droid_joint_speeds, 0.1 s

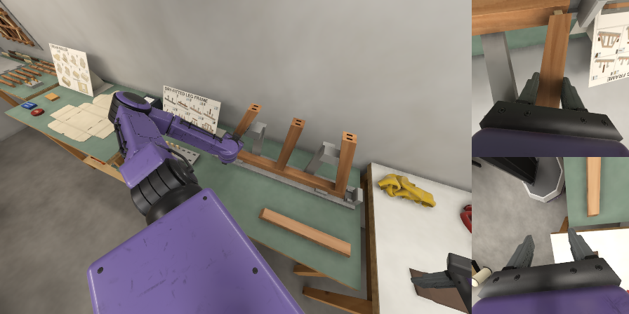R joints 122 63 60 118 80 110 -104, 390 -245 347, -26 5 -97, 86 47 -20, 68. L joints 18 94 121 127 -23 81 -112, 439 499 213, 64 57 -51, -43 82 38, 44. Torso joints 821. Base. Head 52 54. Camera 95 58 807, 36 46 -81, 79 -62 0

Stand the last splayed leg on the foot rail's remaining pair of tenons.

[0.01, 0.02, 0.00, 0.01, -0.01, 0.00, -0.01, 0.28, -0.02, -0.07, -0.03, -0.05, -0.07, 0.01, 0.01, 0.65, 0.000, 0.000, 0.000, 0.00, 0.00, 0.00]
